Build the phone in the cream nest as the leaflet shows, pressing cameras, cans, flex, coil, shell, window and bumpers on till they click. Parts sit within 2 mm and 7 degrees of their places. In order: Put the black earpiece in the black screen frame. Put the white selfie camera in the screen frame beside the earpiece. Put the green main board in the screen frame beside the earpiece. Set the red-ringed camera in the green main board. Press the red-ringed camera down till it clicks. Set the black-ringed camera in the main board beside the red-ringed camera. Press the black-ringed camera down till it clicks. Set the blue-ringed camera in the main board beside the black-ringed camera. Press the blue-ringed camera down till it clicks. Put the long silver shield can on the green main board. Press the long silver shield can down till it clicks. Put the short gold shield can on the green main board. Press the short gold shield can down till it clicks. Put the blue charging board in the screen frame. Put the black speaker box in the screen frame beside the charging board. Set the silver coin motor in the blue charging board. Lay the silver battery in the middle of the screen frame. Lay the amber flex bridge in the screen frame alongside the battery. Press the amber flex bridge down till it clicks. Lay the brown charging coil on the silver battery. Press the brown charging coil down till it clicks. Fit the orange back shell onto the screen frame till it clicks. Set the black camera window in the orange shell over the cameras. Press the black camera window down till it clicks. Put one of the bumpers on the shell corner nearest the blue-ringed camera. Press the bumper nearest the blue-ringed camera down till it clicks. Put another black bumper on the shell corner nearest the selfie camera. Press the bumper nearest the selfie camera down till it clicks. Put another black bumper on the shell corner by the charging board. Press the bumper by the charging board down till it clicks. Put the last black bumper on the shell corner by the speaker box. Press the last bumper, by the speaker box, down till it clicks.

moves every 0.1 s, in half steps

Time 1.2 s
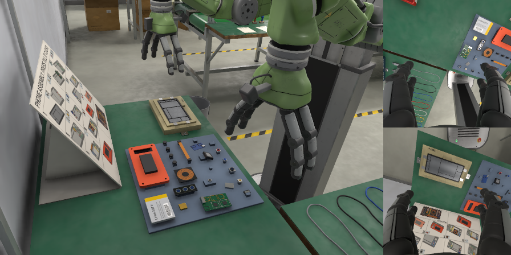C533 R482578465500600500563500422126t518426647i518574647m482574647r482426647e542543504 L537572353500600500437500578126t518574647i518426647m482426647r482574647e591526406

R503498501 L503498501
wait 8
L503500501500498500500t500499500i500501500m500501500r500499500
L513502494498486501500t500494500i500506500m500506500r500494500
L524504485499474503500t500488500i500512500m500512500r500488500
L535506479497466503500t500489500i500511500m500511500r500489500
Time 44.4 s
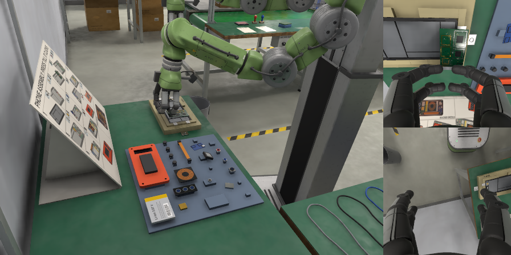C533 R488578544500600500511500401126t518426647i518574647m482574647r482426647e561543544 L482618459484598490533496406014t518515631i518485631m482490628r482510628e567573452

L472504601499498503500
L475506591
L480508577501500502500
L485510560
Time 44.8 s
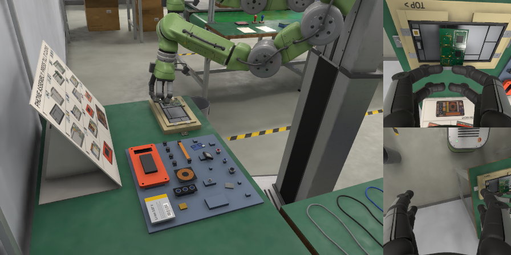C533 R488578544500600500511500401126t518426647i518574647m482574647r482426647e561543544 L477619479483598488534495406014t518515631i518485631m482490628r482510628e559570460

L490512539
L495512521501500502500
L497506510
L501502502
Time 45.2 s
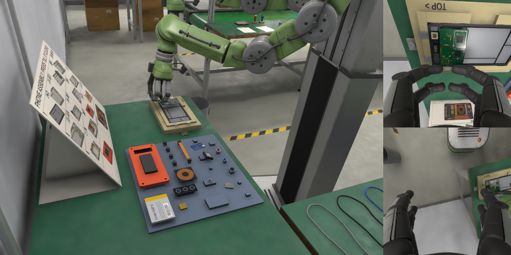C533 R488578544500600500511500401126t518426647i518574647m482574647r482426647e561543544 L475622485483598488534495406014t518515631i518485631m482490628r482510628e557568463

hold
hold
hold
hold
L503498497
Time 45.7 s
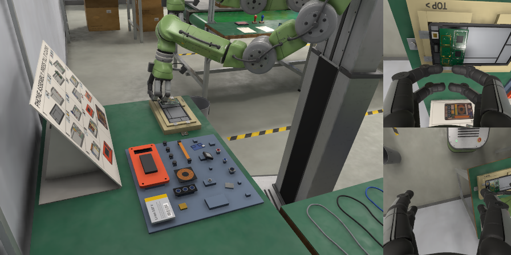C533 R488578544500600500511500401126t518426647i518574647m482574647r482426647e561543544 L475622485482598488534495406014t518515631i518485631m482490628r482510628e557568463

hold
hold
L501498497
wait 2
L502504499
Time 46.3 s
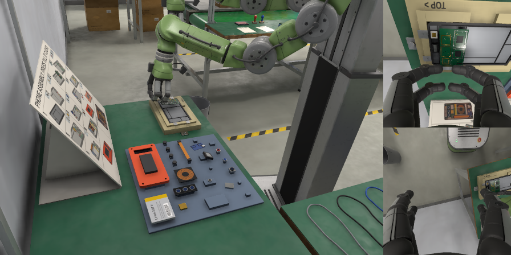C533 R488578544500600500511500401126t518426647i518574647m482574647r482426647e561543544 L475622484482598489534495406014t518515631i518485631m482490628r482510628e557569463

L504508501499498498500
L504508501
L502504499
L502502499
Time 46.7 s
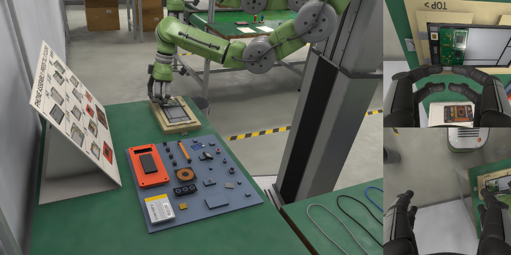C533 R488578544500600500511500401126t518426647i518574647m482574647r482426647e561543544 L475624484483598488535495406014t518515631i518485631m482490628r482510628e557568463

hold
L504500501
L505500502
L503502501505500496500
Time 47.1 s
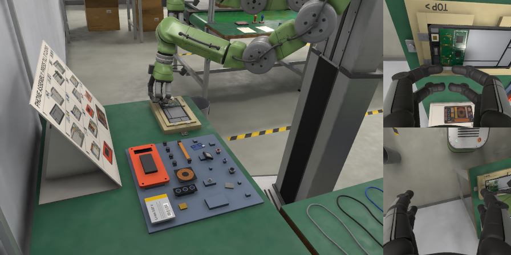C533 R488578544500600500511500401126t518426647i518574647m482574647r482426647e561543544 L475624485483598488535495406014t518515631i518485631m482490628r482510628e557569463

L501506497508500493500
L501508497509500490500
L501506496510500492500
L501504497
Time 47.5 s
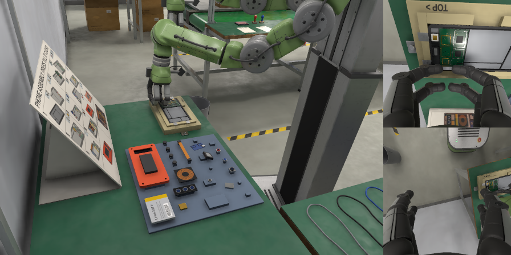C533 R488579544500600500511500401126t518426647i518574647m482574647r482426647e561543544 L475626485489599495535499406014t518515631i518485631m482490628r482510628e555568462

L501500497
L502498499500500500500
hold
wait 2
Lt500498499i500503499
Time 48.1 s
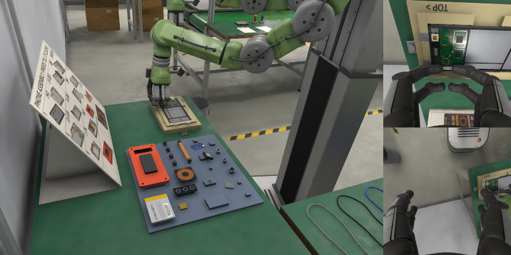C533 R488578544500600500511500401126t518426647i518574647m482574647r482426647e561543544 L475626485489599495535499406014t518515631i518485631m482490628r482510628e554568462

Lt500500499i500501500
Lt500501500i500499500m500499500r500501500
Lt500502500i500498500m500498500r500502500
Lt500503500i500497500m500496500r500504500
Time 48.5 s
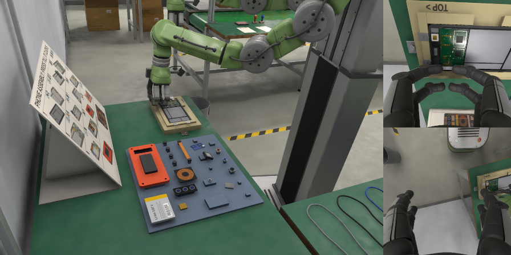C533 R488578544500600500511500401126t518426647i518574647m482574647r482426647e561543544 L475626485489599495535499406016t518516631i518484631m482489628r482511628e554568462

Lt500502500i500498500m500495501r500505501
Lm500495502r500505502
hold
L502494499
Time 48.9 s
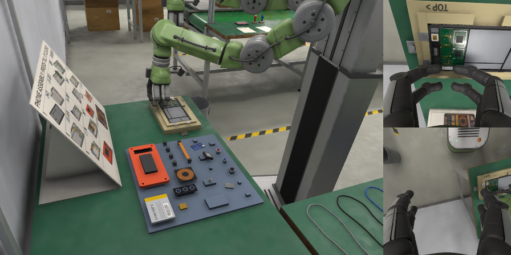C533 R488578544500600500511500401126t518426647i518574647m482574647r482426647e561543544 L475626485489599495535499406020t518518631i518482631m482484630r482516630e554568462

L502488499
L502484499
L501482497
L501486497
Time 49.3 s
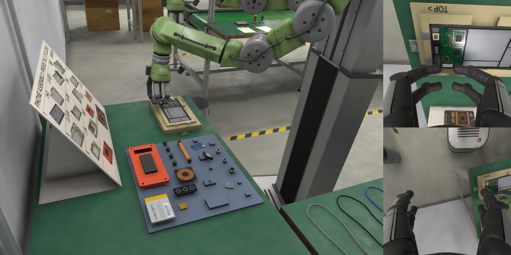C533 R488578544500600500511500401126t518426647i518574647m482574647r482426647e561543544 L475623485489599495535499406020t518518631i518482631m482483630r482517630e554567462

L502492499
hold
L502498499
hold
L506494494t500497499i500501499m500501500r500499500
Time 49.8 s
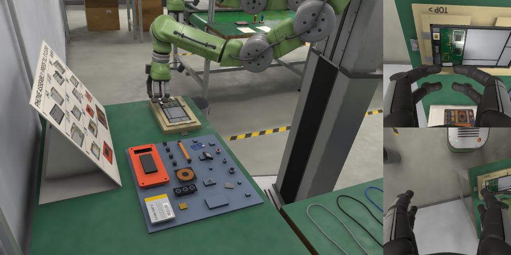C533 R488578544500600500511500401126t518426647i518574647m482574647r482426647e561543544 L475622485489599495535499406020t518518631i518482631m482483630r482517630e554567462

L511486488t500495499i500505498m500504499r500496499
L521482474t500497500i500502500m500502500r500498500
L532482457i500502499m500502499r500498499
L543486441t500497499i500505498m500505498r500495498
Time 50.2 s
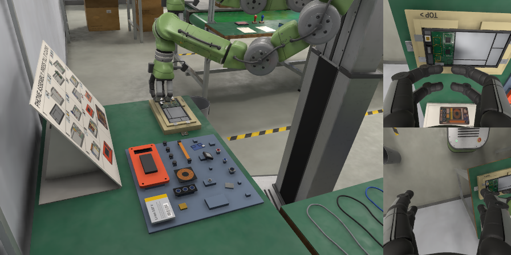C533 R488579544500600500511500401126t518426647i518574647m482574647r482426647e561543544 L478620481489599495535499406013t518514630i518485630m482486630r482514630e558569459

L553490428t500500499i500501500m500501500r500499500
L560494418t500498499i500504499m500504499r500496499
L563496413t500502501i500498502m500498502r500502502
L565500412
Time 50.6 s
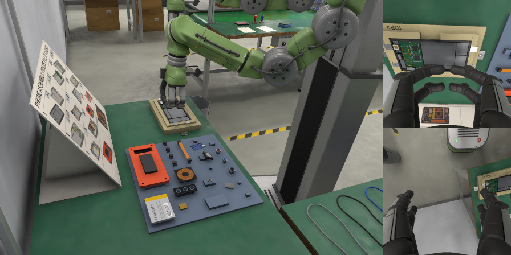C533 R488578544500600500511500401126t518426647i518574647m482574647r482426647e561543544 L490618464489599496535500406009t518513629i518488629m482489629r482511629e571574452

L565502412
L565506412
L563508413m500499500r500501500
L563510413500500500500
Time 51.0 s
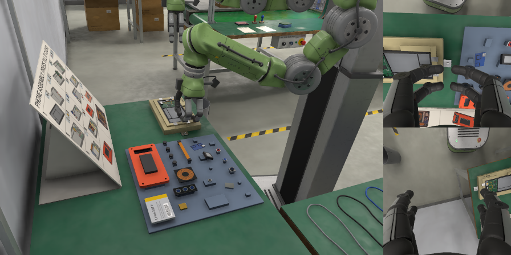C533 R488578544500600500511500401126t518426647i518574647m482574647r482426647e561543544 L503618446489599496535500406012t518514630i518486631m482486631r482514631e585577447

L563512413
L561514415
L558514423
L549516434
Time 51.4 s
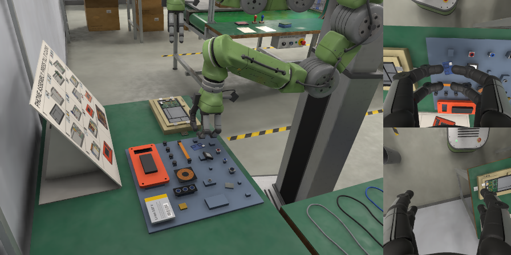C533 R488578544500600500511500401126t518426647i518574647m482574647r482426647e561543544 L516621429488599497535501406013t518515630i518486631m482486631r482514631e596578446

L539520448
L529520460
L519520476
L511514488
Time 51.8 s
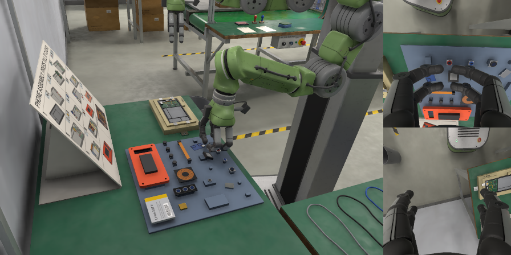C533 R488578544500600500511500401126t518426647i518574647m482574647r482426647e560543544 L522625420489599496534501406013t518515630i518486631m482486631r482514631e601578447

hold
L502500499
hold
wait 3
L503500501500502500500
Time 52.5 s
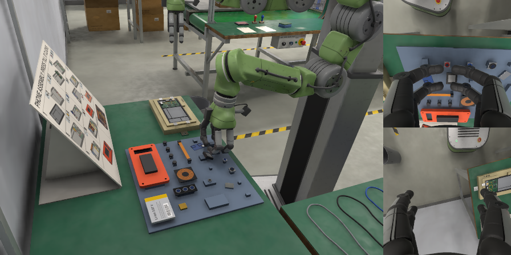C533 R488578544500600500511500401126t518426647i518574647m482574647r482426647e561543544 L522626420489599496535500406013t518515630i518486631m482486631r482514631e601578447

hold
hold
hold
L502504499
L500510500
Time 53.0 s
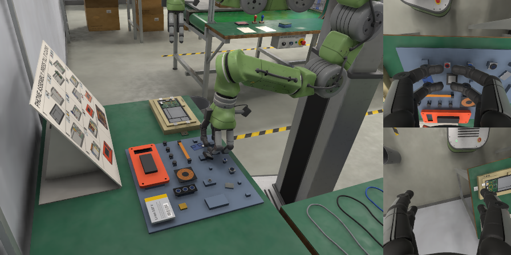C533 R488578544500600500511500401126t518426647i518574647m482574647r482426647e561543544 L522627420489599496534500406013t518515630i518486631m482486631r482514631e601578447

L500512500
L503508501
L503506501
hold
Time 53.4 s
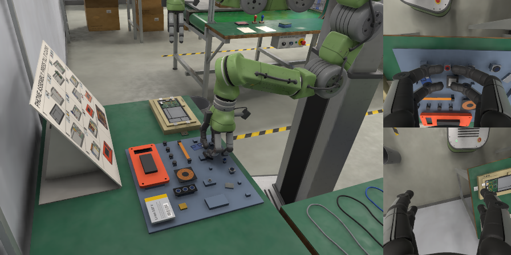C533 R488578544500600500511500401126t518426647i518574647m482574647r482426647e561543544 L522629420489599496534500406013t518515630i518486631m482486631r482514631e601579447

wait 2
Lt500495500i500505500m500505500r500495500
L502500499
Lt500495500i500505500m500505500r500495500
Lt500501500i500501500m500505500r500495500
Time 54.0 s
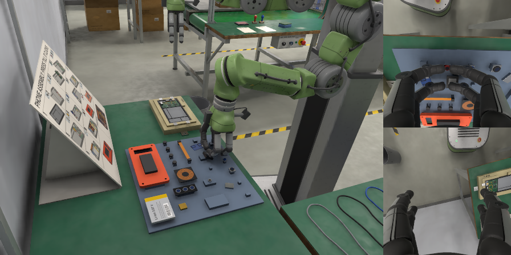C533 R488578544500600500511500401126t518426647i518574647m482574647r482426647e561543544 L522629420489599496534500406006t518511631i518489632m482490631r482510631e601579447

Lm500505500r500495500
Lt500499499i500503498m500501499r500499499
Lt500497499i500504498m500501498r500499498
hold
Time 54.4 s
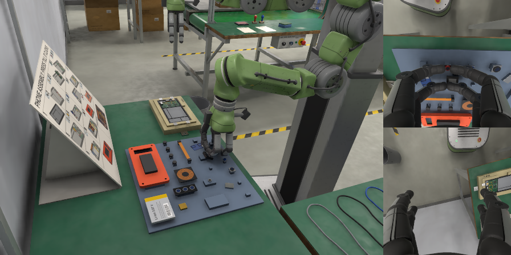C533 R488578544500600500511500401126t518426647i518574647m482574647r482426647e560543544 L522629420489599496534500406006t518512631i518489631m482493630r482507630e601579447

hold
Lm500501500r500499500
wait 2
L501488502
L498476507
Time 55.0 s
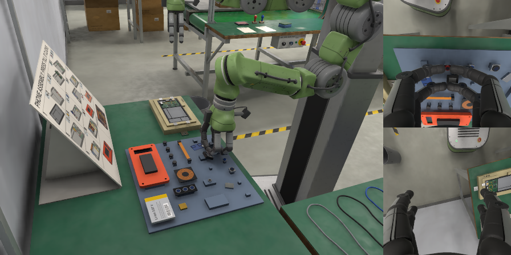C533 R488578544500600500511500401126t518426647i518574647m482574647r482426647e560543544 L522628420489599496534500406006t518511631i518489631m482493630r482507630e601579447

L488470525
L477470544
L464472566
L456478581
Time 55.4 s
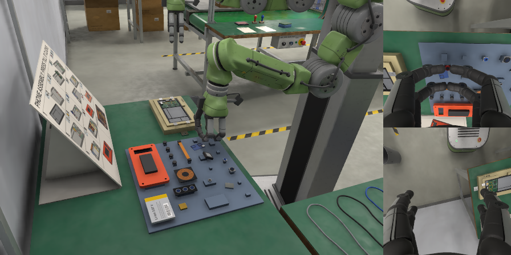C533 R488578544500600500511500401126t518426647i518574647m482574647r482426647e560543544 L516622430489599495534500406006t518511631i518489631m482493630r482507630e598578446

L451482591501498502500
L451484596
L451488596
L451492597
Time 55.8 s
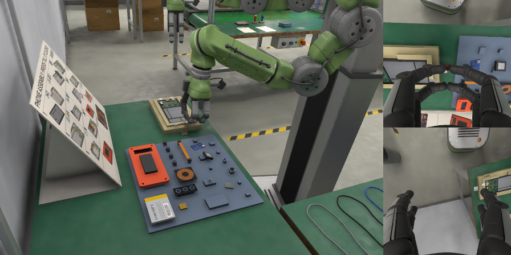C533 R488578544500600500511500401126t518426647i518574647m482574647r482426647e561543544 L505619450488599495535499406006t518511631i518489631m482493630r482507630e588577447

L453494597
L453496597
L453500597
L453502597
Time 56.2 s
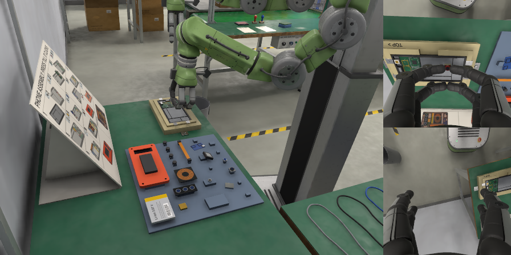C533 R488578544500600500511500401126t518426647i518574647m482574647r482426647e561543544 L496619468488599495535499406006t518511631i518489631m482493630r482507630e576576452

L458506591
L462510581
L470514566
L477516550
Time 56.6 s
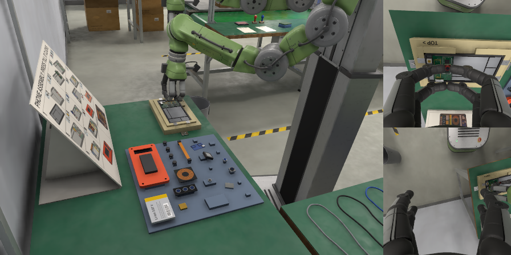C533 R488578544500600500511500401126t518426647i518574647m482574647r482426647e561543544 L488621485489599495535499406006t518511631i518489631m482493630r482507630e566573459

L486518532
L491516516
L498510505
hold
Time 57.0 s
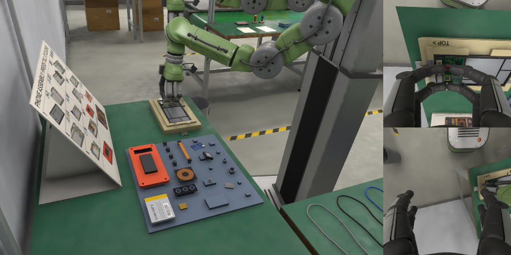C533 R488578544500600500511500401126t518426647i518574647m482574647r482426647e561543544 L486624490488599495535500406006t518511631i518489631m482493630r482507630e563572462

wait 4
L501500497
hold
hold
hold
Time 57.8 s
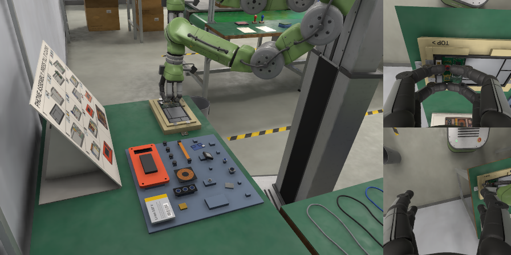C533 R488578544500600500511500401126t518426647i518574647m482574647r482426647e561543544 L486625489488599496535500406006t518511631i518489631m482493630r482507630e563572461

L502502499499502496500
L502504499498502494500
L502504499
L502504499499500498500
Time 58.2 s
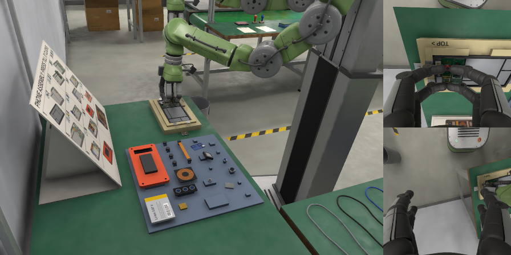C533 R488578544500600500511500401126t518426647i518574647m482574647r482426647e561543544 L486625489491599495534498406006t518511631i518489631m482493630r482507630e562571462

hold
L502500499
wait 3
Lt500499499i500502499
Lt500499500i500501500m500501500r500499500
Lt500501500i500499500m500499500r500501500
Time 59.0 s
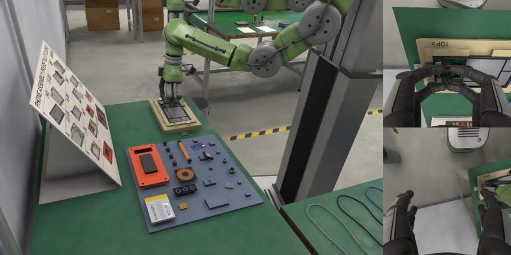C533 R488578544500600500511500401126t518426647i518574647m482574647r482426647e561543544 L486626490491599495534498406006t518511631i518489631m482493630r482507630e562571462

Lt500502500i500498500m500498500r500502500
Lt500503500i500497500m500497500r500503500
Lm500495500r500505500
Li500499499
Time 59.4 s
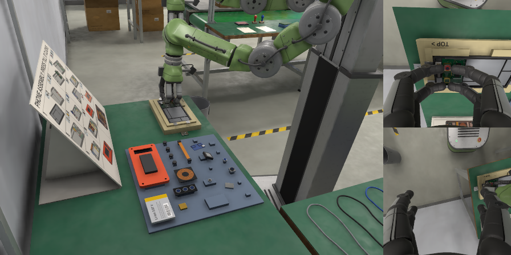C533 R488578544500600500511500401126t518426647i518574647m482574647r482426647e561543544 L486626490491599495534498406011t518514631i518487631m482490630r482510630e562571462

Lt500500499m500497500r500503500
L502496499
L502492499
L501492497504500494500
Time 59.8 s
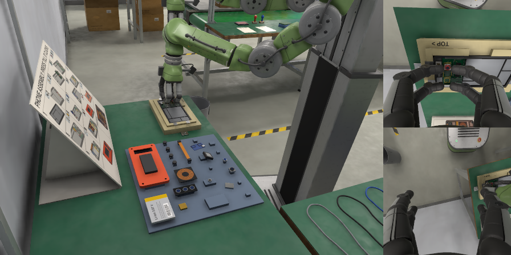C533 R488578544500600500511500401126t518426647i518574647m482574647r482426647e561543544 L486625490491599495534498406011t518514630i518487630m482487630r482513630e562571462

L503494497508498487500
L501496496510498486500
L501496497506500492500
hold
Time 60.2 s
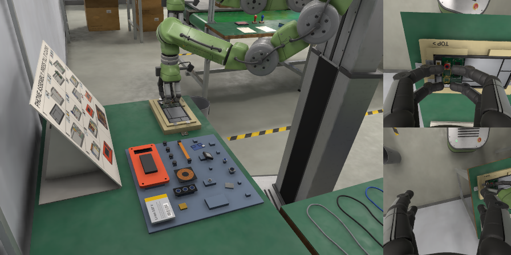C533 R488579544500600500511500401126t518426647i518574647m482574647r482426647e561543544 L486625489499600500534500406011t518514630i518487630m482487630r482513630e558569462

L502498499
hold
Lt500495500i500505500m500505500r500495500
L502500499
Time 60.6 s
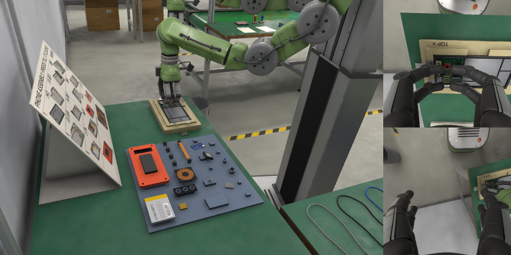C533 R488578544500600500511500401126t518426647i518574647m482574647r482426647e561543544 L486625489499600500534500406009t518513630i518487630m482488630r482512630e558569462

Lt500495500i500505500m500505500r500495500
Lt500496500i500505500m500505500r500495500
Lt500497500i500505500m500505500r500495500
Lt500496500
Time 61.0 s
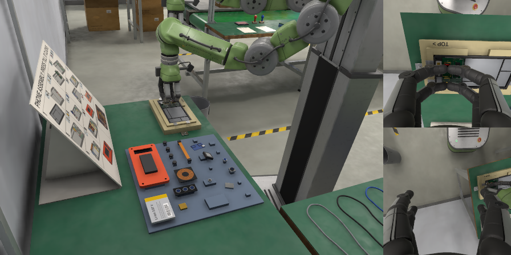C533 R488578544500600500511500401126t518426647i518574647m482574647r482426647e561543544 L486625489499600500534500406000t518507631i518494631m482493631r482507631e558569462

Lt500499499i500503498m500503498r500497498
L501500497t500498498i500504497m500505497r500495497
L501502497
L502504499t500498499i500504498
L504506499
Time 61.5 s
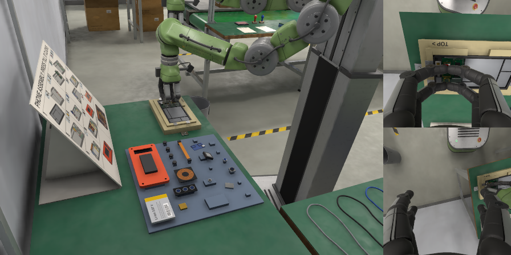C533 R488578544500600500511500401126t518426647i518574647m482574647r482426647e561543544 L486626489499600500534500406000t518507630i518494630m482494631r482506631e558569462

L504510499m500504498r500496498
L506514498
L509520497t500496498i500507497m500507496r500493496
L509524495t500493497i500511495m500511493r500488493
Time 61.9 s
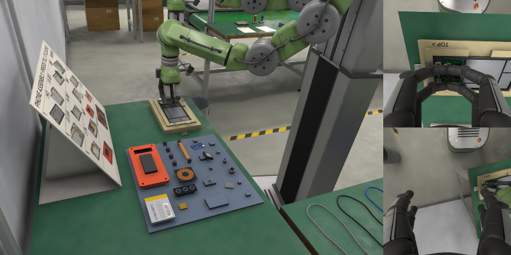C533 R489578544500600500511500401126t518426647i518574647m482574647r482426647e561543544 L486626489499600500534501406000t518506629i518495629m482494631r482506631e558570462

L509526495
Lm500511493
Li500510496
L508516497
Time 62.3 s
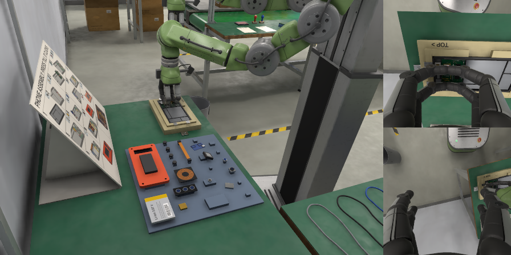C533 R489578544500600500511500401126t518426647i518574647m482574647r482426647e560543544 L486627489499600501534501406000t518506628i518495628m482494631r482505631e558570461

L504500499
L502488499496500508500
L502476499491500522500
L502468499488500532500
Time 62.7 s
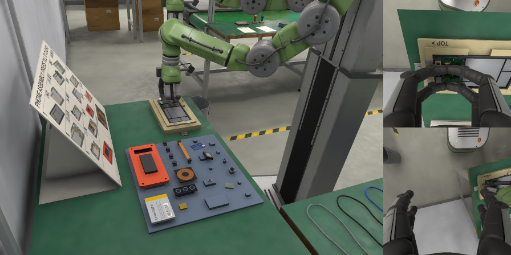C533 R488579544500600500511500401126t518426647i518574647m482574647r482426647e561543544 L485625489493600498534500406000t518506630i518495630m482494631r482505631e561571461

L502468499487500534500
L502476499490500527500
L499490498495500515500
hold
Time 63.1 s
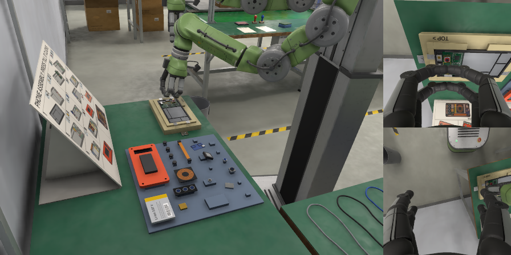C533 R489578544500600500511500401126t518426647i518574647m482574647r482426647e561543544 L485620489475596491534500406000t518506630i518495630m482494631r482505631e568574461

hold
Lt500498499i500505498m500506497r500494497
L506494494t500500499i500502498m500504497r500497497
L507488483502500499500t500504500i500497500m500498499r500503499
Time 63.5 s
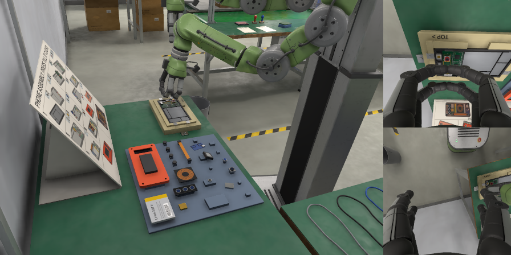C533 R488579544500600500511500401126t518426647i518574647m482574647r482426647e561543544 L485620489475596490534500406000t518507630i518495630m482494631r482506631e569574461

L507486466t500509500i500490500m500491500r500509500
L509488448501500497500t500509500i500489500m500489500r500510500
L513492428501498496500
L516494412501498496500t500502500m500496500
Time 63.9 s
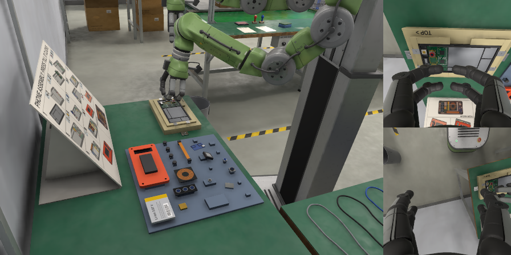C533 R488578544500600500511500401126t518426647i518574647m482574647r482426647e561543544 L486618481476597492534500406014t518516630i518486630m482486630r482514630e571575457

L521496402501500496500
L525500396501500496500i500500501
L529502395501500496500t500499500m500501500r500499500
L534504397501500496500i500501500
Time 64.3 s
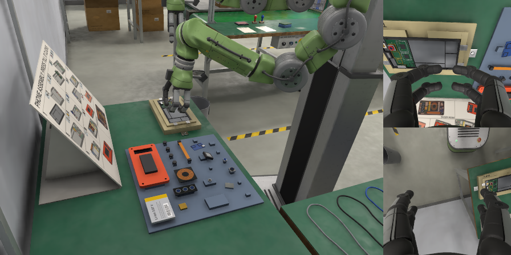C533 R488578544500600500511500401126t518426647i518574647m482574647r482426647e561543544 L491617458479598493534501406017t518516630i518483631m482484630r482516630e578577450

L537504400501500496500i500501500
L540504401501500496500
L545506404499498496500
L550506406499498496500
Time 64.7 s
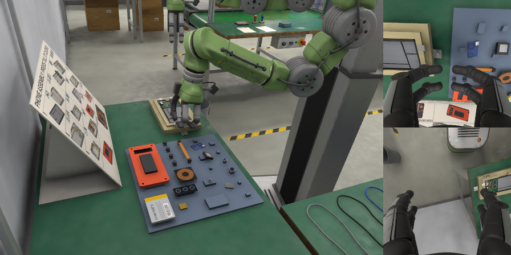C533 R488578544500600500511500401126t518426647i518574647m482574647r482426647e561543544 L498618440482598495534501406016t518516630i518484631m482484630r482516630e585578445

L554508407499500496500
L560508409501500496500
L563510413500500494500
L566510416
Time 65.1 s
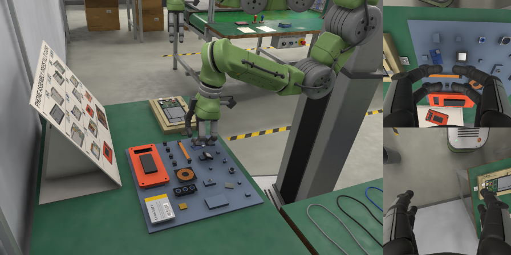C533 R488578544500600500511500401126t518426647i518574647m482574647r482426647e561543544 L512620419485599496534501406016t518516630i518484631m482484630r482516630e593578444

L566512422499498496500
L562512430499498496500
L556514440499500496500
L547514452499500496500
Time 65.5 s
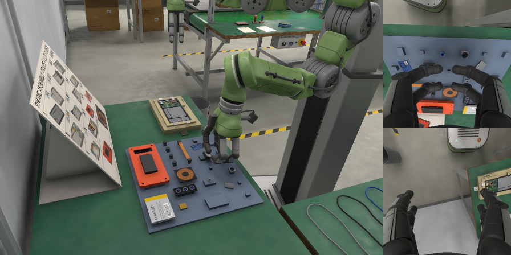C533 R488578544500600500511500401126t518426647i518574647m482574647r482426647e561543544 L525623404486599496535501406016t518516630i518484631m482484630r482516630e597578446

L536516464499500496500
L524514477
L514512487499500498500
hold
